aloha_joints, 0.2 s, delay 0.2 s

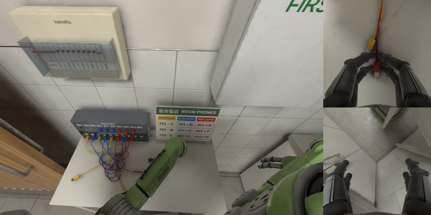R joints 66 -8 46 79 110 160 3, 242 -562 980, 0 0 -100, 77 64 0, 126, tips 18 -74 147, 18 74 147, -18 74 147, -18 -74 147. L joints -46 -7 42 58 116 136 -5, 366 -19 862, -1 32 -95, 100 4 0, 1, tips 18 8 146, 18 -9 147, -18 -15 147, -18 14 147. Torso joints 817. Base. Camera 110 -11 1661, 66 -7 -75, -11 -99 0
[-0.801, -0.122, 0.742, 1.006, 2.019, 2.379, -0.090, 0.01, 0.018, 0.008, 0.146, 0.018, -0.009, 0.147, -0.018, -0.015, 0.147, -0.018, 0.014, 0.147, 1.156, -0.140, 0.803, 1.381, 1.914, 2.792, 0.061, 1.00, 0.018, -0.074, 0.147, 0.018, 0.074, 0.147, -0.018, 0.074, 0.147, -0.018, -0.074, 0.147, 0.817, 0.000, 0.000, 0.000]

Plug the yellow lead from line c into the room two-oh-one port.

[-0.801, -0.122, 0.741, 1.006, 2.019, 2.378, -0.090, 0.00, 0.018, -0.011, 0.136, 0.018, 0.020, 0.130, -0.018, 0.016, 0.131, -0.018, -0.017, 0.131, 1.156, -0.140, 0.804, 1.381, 1.914, 2.792, 0.061, 1.00, 0.018, -0.074, 0.147, 0.018, 0.074, 0.147, -0.018, 0.074, 0.147, -0.018, -0.074, 0.147, 0.817, 0.000, 0.000, 0.000]
